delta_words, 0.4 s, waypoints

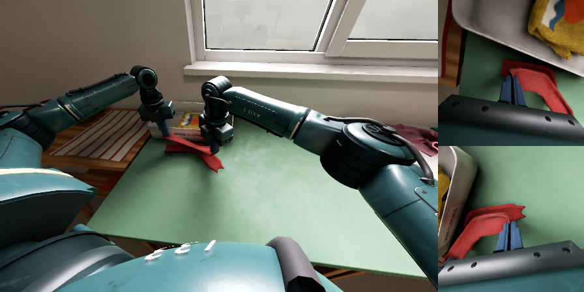R -16 349 370, -6 100 7, 65 9 -75, 3. L -211 349 467, 8 100 0, 100 -8 4, 3. Base. Head 22 42. Camera 435, 0 67 74, 100 0 0

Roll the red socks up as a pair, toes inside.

R right 3 away 14 tipaway 2 tipright 1 open 3 L right 2 away 12 tipaway 0 open 1 B500500500 E499500
